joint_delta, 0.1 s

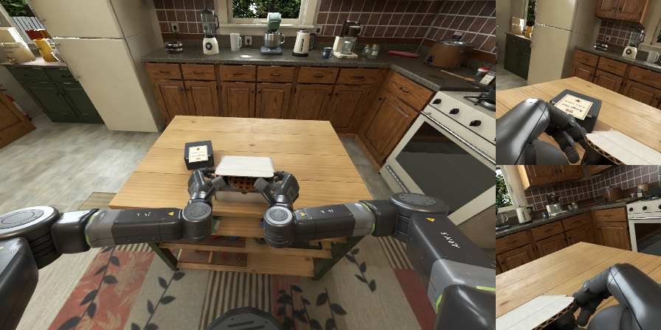R joints 65 38 -92 124 -11 -108 155, 502 -156 104, 80 21 -56, 40 -88 25, 8, tips 19 36 125, 24 63 127, 6 55 122, -10 42 56, -22 42 51. L joints 73 31 -98 116 -8 -87 154, 539 43 104, 67 -48 -56, -70 -67 -25, 9, tips 19 -34 124, 25 -61 126, 5 -54 121, -10 -43 56, -22 -41 51. Torso joints 254. Base. Camera 114 -12 553, 72 -10 -69, -13 -99 1

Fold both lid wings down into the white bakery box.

R484501517502490505484518t497492500i500508498m500511503r500499503l501497504 L501501500503502500497516t497506500i499490498m500490503r500503505l500501503 T501 B500500500
